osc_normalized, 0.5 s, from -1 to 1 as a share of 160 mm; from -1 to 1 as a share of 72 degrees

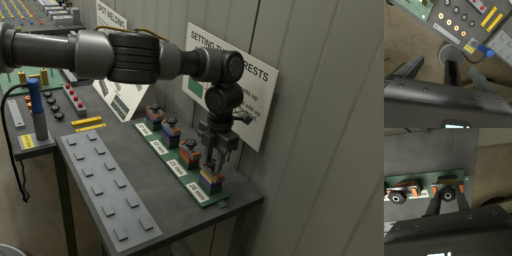R 530 -646 102, 0 0 -100, -22 -98 0, 34. L 352 160 350, 0 0 -100, 0 -100 0, 110. Base. Camera -126 -1008 683, 70 48 -53, 61 -79 10

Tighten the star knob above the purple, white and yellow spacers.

[0.002, -0.001, 0.048, 0.000, 0.000, 0.000, 0.18, 0.000, 0.000, 0.000, 0.000, 0.000, 0.000, -1.00, 0.000, 0.000, 0.000]
